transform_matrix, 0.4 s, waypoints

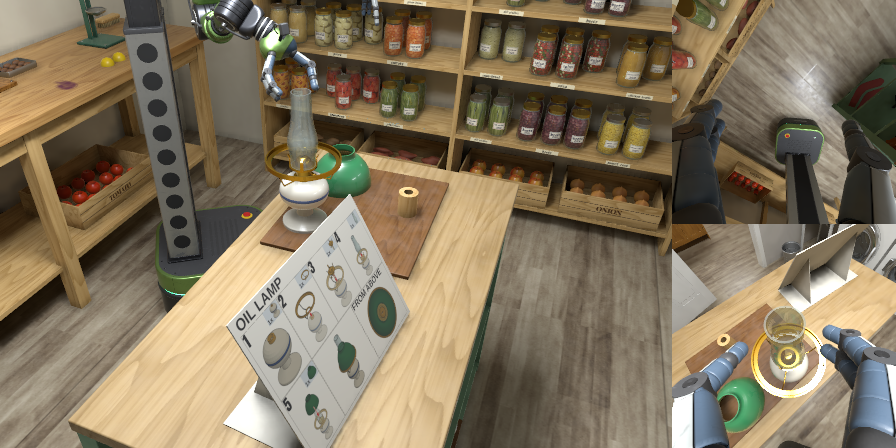R 251 -730 371, 22 -71 -67, -95 -31 1, 81, tips 0 -49 145, 12 50 147, -12 48 147. L 718 220 256, 4 0 -100, 0 -100 0, 126, tips 0 75 145, 12 -74 147, -12 -74 147. Base. Camera 43 -2011 886, 19 80 -57, 97 -23 0
right matrix: 0.217 -0.950 0.224 0.251 -0.637 -0.311 -0.705 -0.730 0.740 0.010 -0.673 0.371; gripper: 0.081; thumb: 0.000 -0.049 0.145; index: 0.012 0.050 0.147; middle: -0.012 0.048 0.147
left matrix: 0.999 0.000 0.041 0.718 0.000 -1.000 0.002 0.220 0.041 -0.002 -0.999 0.256; gripper: 0.126; thumb: 0.000 0.075 0.145; index: 0.012 -0.074 0.147; middle: -0.012 -0.074 0.147
base: 0.000 0.000 0.000

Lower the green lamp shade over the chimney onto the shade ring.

right matrix: 0.355 -0.890 0.286 0.306 -0.711 -0.456 -0.535 -0.639 0.607 -0.014 -0.795 0.279; gripper: 0.092; thumb: 0.000 -0.055 0.145; index: 0.012 0.054 0.147; middle: -0.012 0.054 0.147
left matrix: 0.999 0.000 0.041 0.718 0.000 -1.000 0.001 0.221 0.041 -0.001 -0.999 0.256
